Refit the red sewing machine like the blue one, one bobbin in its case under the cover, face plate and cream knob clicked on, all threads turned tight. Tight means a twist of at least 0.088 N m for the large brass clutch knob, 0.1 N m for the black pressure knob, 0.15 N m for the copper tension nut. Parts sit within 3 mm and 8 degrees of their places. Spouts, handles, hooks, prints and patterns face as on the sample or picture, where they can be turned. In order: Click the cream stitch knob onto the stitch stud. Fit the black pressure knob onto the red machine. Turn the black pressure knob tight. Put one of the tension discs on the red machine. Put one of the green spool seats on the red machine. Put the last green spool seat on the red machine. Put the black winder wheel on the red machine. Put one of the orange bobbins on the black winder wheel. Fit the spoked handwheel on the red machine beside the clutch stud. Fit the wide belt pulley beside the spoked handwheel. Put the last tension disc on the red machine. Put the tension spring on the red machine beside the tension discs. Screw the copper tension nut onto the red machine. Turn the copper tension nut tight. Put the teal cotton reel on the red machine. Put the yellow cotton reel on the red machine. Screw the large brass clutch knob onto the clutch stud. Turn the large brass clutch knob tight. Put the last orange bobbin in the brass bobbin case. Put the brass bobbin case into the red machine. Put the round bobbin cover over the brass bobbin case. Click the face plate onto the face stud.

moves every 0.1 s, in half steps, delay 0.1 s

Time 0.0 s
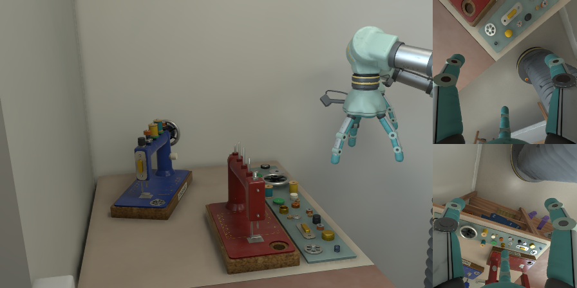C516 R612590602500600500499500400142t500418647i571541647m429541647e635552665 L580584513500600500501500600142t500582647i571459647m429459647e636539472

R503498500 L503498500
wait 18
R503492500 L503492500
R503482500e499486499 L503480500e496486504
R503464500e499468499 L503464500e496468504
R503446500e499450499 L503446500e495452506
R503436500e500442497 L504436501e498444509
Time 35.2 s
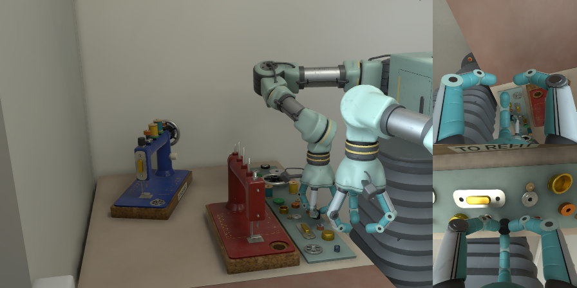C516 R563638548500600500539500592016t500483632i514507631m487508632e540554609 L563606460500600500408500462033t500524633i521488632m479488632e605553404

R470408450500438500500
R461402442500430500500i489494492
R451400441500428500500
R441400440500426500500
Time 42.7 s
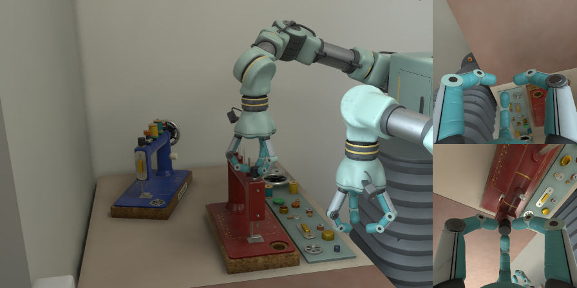C516 R518594514500600500600500505027t500478632i519511633m482511632e546524578 L563606460500600500408500462033t500524633i521488632m479488632e605553404

R502496504500362500500
R502496504501362501500
R503498503501362501500
R503498503500362500500
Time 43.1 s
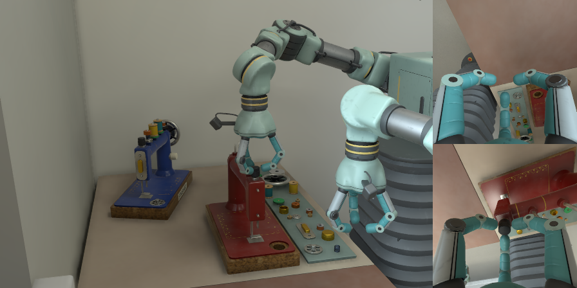C516 R518594514500600500554500584027t500478632i519511633m482511632e546524578 L563606460500600500408500462033t500524633i521488632m479488632e605553404

R503498503500362500500
R502498504500360500500
R502498504500360500500
R502498504500360500500
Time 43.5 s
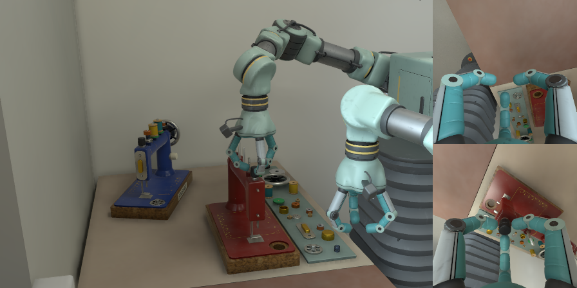C516 R518594514499600500473500596027t500478632i519511633m482511632e546524578 L563606460500600500408500462033t500524633i521488632m479488632e605553404

R501498501500362500500
R501498501500362500500
R501498501500362500500t500504500i496498500m503498500
R503498503500362500500t500505500i495498500m504498500
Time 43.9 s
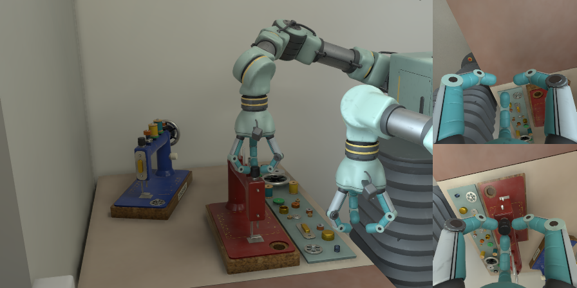C516 R518594514500600500410500544027t500478632i519511633m482511632e546524578 L563606460500600500408500462033t500524633i521488632m479488632e605553404

R503498503500376500500t500505500i495498499
R503496503500456500500t500504500i495497499m504498500
R502496504500546500500t500499500i500499500m504498500
R502496504500614500500t500504497i494496496m506496496
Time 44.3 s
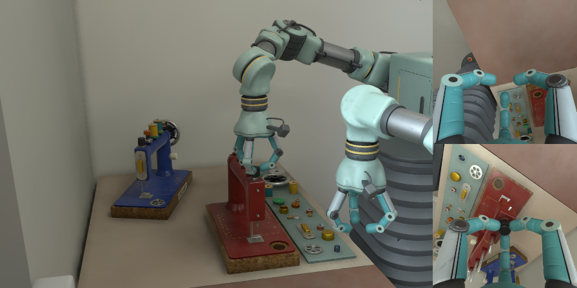C516 R518594514500600500401500490018t500483633i514509633m485509633e546524578 L563606460500600500408500462033t500524633i521488632m479488632e605553404

R503498503500636500500t500509493i486493490m512492490
R503498503500638500500t500514490i480490484m516489485
R503496503500640500500i482491485
R503496503499640501500
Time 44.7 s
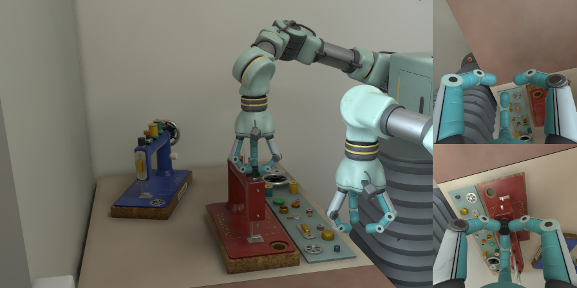C516 R518594514500600500417500556016t500483632i514507632m487508632e546524578 L563606460500600500408500462033t500524633i521488632m479488632e604553404

R503496503499640501500
R503496503499638501500
R503496503500638500500
R504496501500640500500
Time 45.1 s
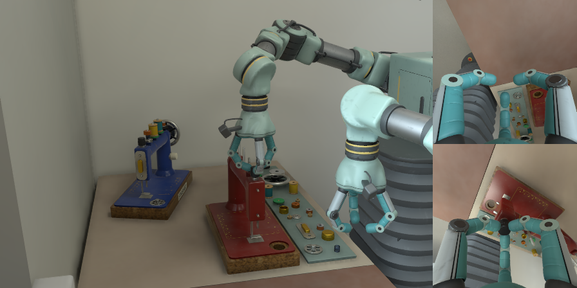C516 R518594514499600500497500600016t500483632i514508632m487508632e546524578 L563606460500600500408500462033t500524633i521488632m479488632e605553404

R504496501500640500500
R504496501499640501500
R503496503499638501500
R501496501499640501500
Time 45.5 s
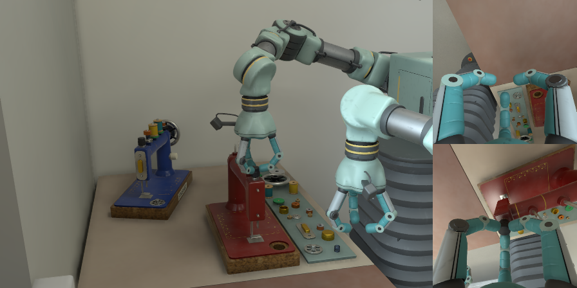C516 R518594514499600500573500568016t500483632i514508632m487508632e546524578 L563606460500600500408500462033t500524633i521488632m479488632e605553404

R501496501499640499500
R501496501499640499500
R501496501499638499500
R501496501500638500500
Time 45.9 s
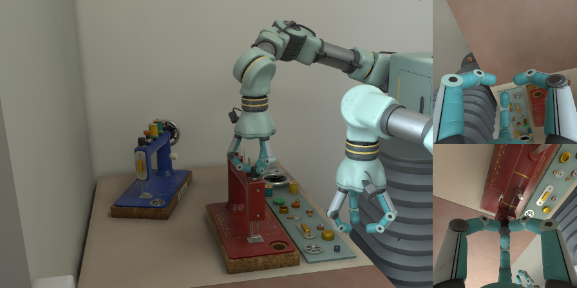C516 R518594514500600500600500490016t500483632i514508632m487508632e546524578 L563606460500600500408500462033t500524633i521488632m479488632e605553404

R501496501499640501500
R501496501499640501500
R500496503499640501500
R500496503500638500500
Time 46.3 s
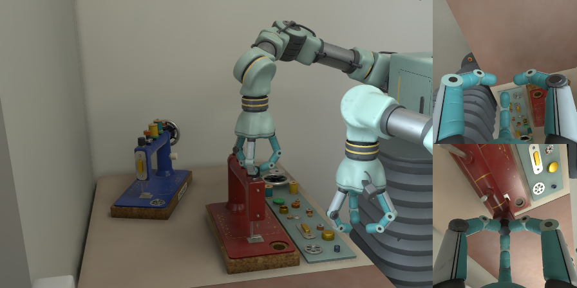C516 R518594514500600500558500419016t500483632i514508632m487508632e546524578 L563606460500600500408500462033t500524633i521488632m479488632e605553404

R500496503500640500500
R500496503500640500500
R502496504499632501500
R502496504499592501500
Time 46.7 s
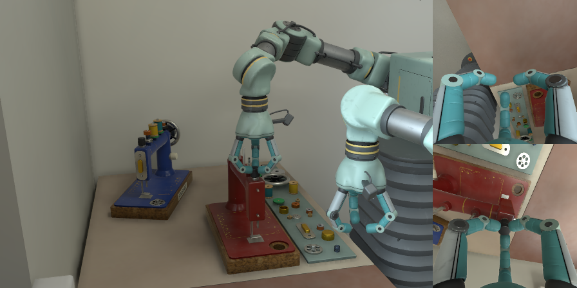C516 R518594513500600500478500402016t500483632i514508632m487508632e546524578 L563606460500600500408500462033t500524633i521488632m479488632e605553404

hold
R502496504500512500500
R502496504500502500500
hold
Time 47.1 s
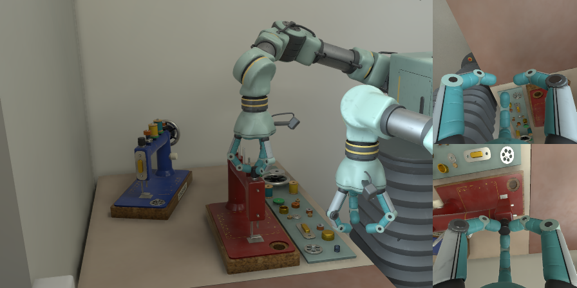C516 R518594514500600500450500413016t500483632i514508632m487508632e546524578 L563606460500600500408500462033t500524633i521488632m479488632e604553404

hold
Rt500510494i486493490m512491490
R502496504500498500500t500503498i495497497m505497497
R502496504500496500500t500499500i501500500m499500500
R502496504500488500500t500498500i502501500m498501500
R503498503500450500500t500496500i503502500m497502500
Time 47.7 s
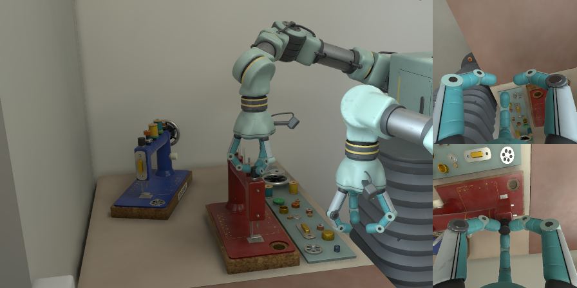C516 R518594514500600500451500413018t500482632i515508633m486508632e546525578 L563606460500600500408500462033t500524633i521488632m479488632e604553404

R503498503500406500500t500496500i503502500m497502500
R504498501500374500500
R504498501500364500500t500499500i502501500m498501500
R504498501500362500500m498501500
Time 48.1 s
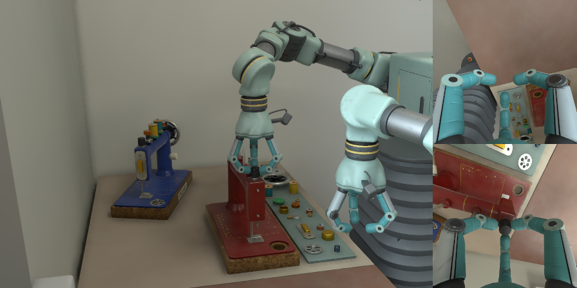C516 R518594514500600500493500400025t500478632i518510633m483510632e546524578 L563606460500600500408500462033t500524633i521488632m479488632e604553404

R503498503500360500500
R503496503500360500500
R503496503500362500500
R503496503500362500500
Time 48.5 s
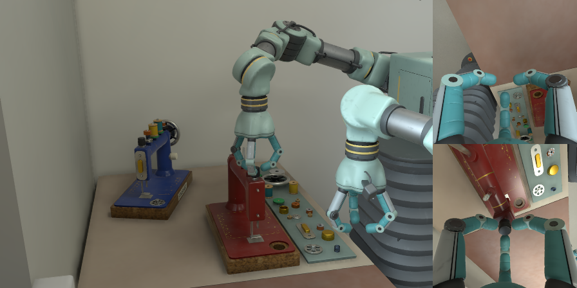C516 R518594514500600500570500429027t500478632i519511633m482511632e546524578 L563606460500600500408500462033t500524633i521488632m479488632e605553404

R503498503500362500500
R503498503500362500500
R504498504499362501500
R503498506499362501500
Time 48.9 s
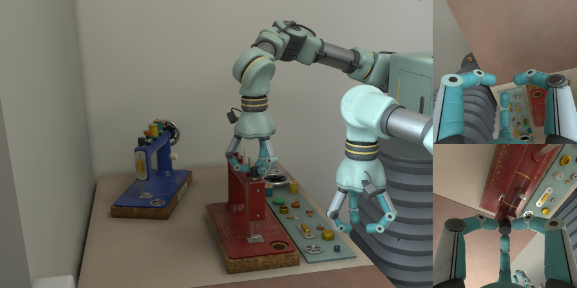C516 R518594514500600500599500515027t500478632i519511633m481511632e546524578 L563606460500600500408500462033t500524633i521488632m479488632e605553404

R502498504500360500500
R502498504501360501500
R503498503501360501500
R503496503500362500500
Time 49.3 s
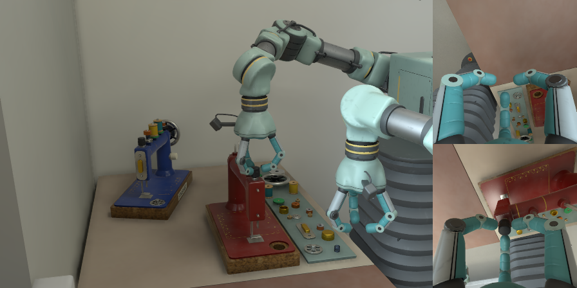C516 R518594514500600500554500584027t500478632i519511633m481511632e546524578 L563606460500600500408500462033t500524633i521488632m479488632e605553404

R503496503500362500500
R502498504500362500500
R502498504500362500500
R502498504500362500500
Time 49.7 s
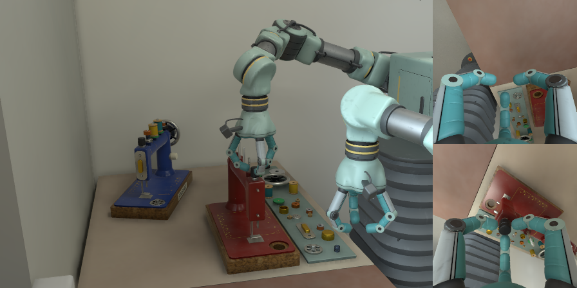C516 R518594514499600500473500596027t500478632i519511633m481511632e546524578 L563606460500600500408500462033t500524633i521488632m479488632e605553404

R501498501500362500500
R501498501500360500500
R501498501500360500500t500504500i496498500m503498500
R503498503501362501500t500505500m504497500
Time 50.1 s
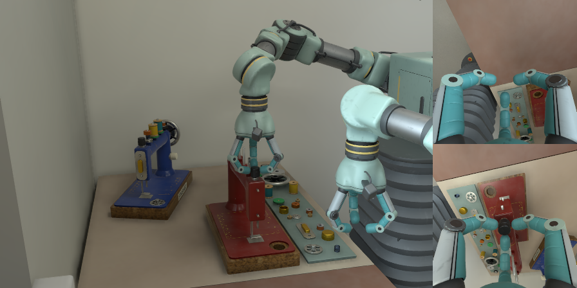C516 R518594514500600500410500544027t500478632i519511633m481511632e546524578 L563606460500600500408500462033t500524633i521488632m479488632e605553404

R503498503500378500500i496498500
R503496503500456500500t500504500i496497500m504498500
R503496503500546500500t500498500i496497500m504498500
R502498504500614500500t500501499i497498498m503498498
